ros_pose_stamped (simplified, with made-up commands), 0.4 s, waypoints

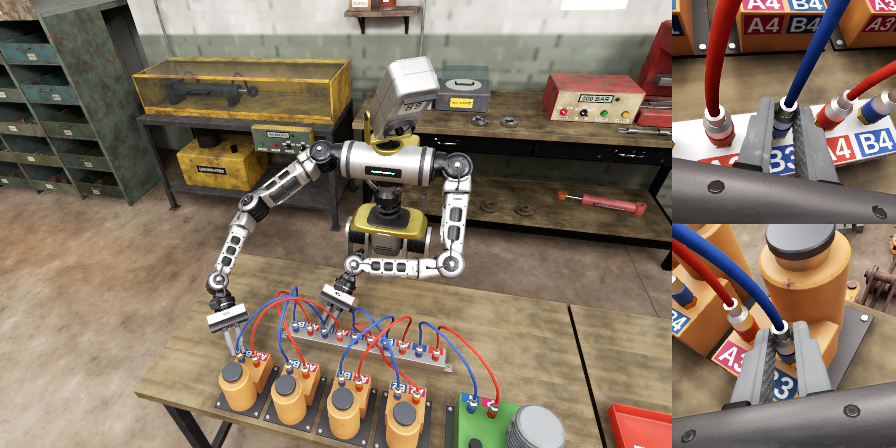R 649 -301 910, 64 57 -52, 67 -75 0, 16. L 487 -94 878, 77 -25 -59, -31 -95 0, 16. Base. Camera 1146 200 1838, -74 -27 -62, -29 95 -6
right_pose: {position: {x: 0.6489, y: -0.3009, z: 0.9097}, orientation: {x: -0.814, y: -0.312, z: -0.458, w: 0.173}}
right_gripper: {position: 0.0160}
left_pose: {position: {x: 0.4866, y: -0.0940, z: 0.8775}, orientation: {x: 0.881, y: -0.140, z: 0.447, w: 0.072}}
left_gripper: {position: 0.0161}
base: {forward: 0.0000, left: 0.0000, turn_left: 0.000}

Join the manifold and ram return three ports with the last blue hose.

right_pose: {position: {x: 0.6489, y: -0.3010, z: 0.9078}, orientation: {x: -0.818, y: -0.315, z: -0.450, w: 0.172}}
right_gripper: {position: 0.0290}
left_pose: {position: {x: 0.4871, y: -0.0943, z: 0.8761}, orientation: {x: 0.884, y: -0.142, z: 0.440, w: 0.072}}
left_gripper: {position: 0.0291}
